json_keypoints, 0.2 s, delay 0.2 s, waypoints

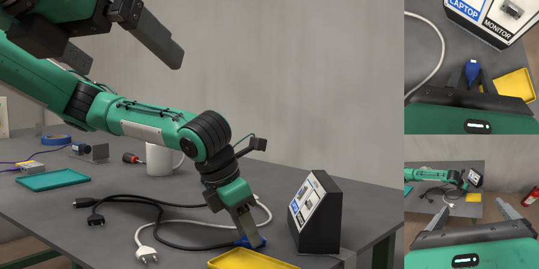R 525 -12 349, 41 76 -51, 90 -43 7, 110. L 650 343 22, 38 17 -91, 41 -91 0, 44. Camera 658 -467 358, -12 98 -18, 99 12 0
{"right": {"points": [476.1, -103.7, 409.6, 466.2, 15.7, 344.3, 583.2, -40.3, 353.6]}, "left": {"points": [604.3, 322.2, 131.4, 662.8, 313.2, 22.2, 636.4, 371.9, 22.2]}}

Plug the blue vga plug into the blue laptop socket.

{"right": {"points": [475.6, -103.6, 409.4, 465.8, 15.8, 344.1, 582.7, -40.2, 353.5]}, "left": {"points": [604.9, 322.8, 124.7, 663.3, 313.8, 15.4, 636.9, 372.6, 15.4]}}
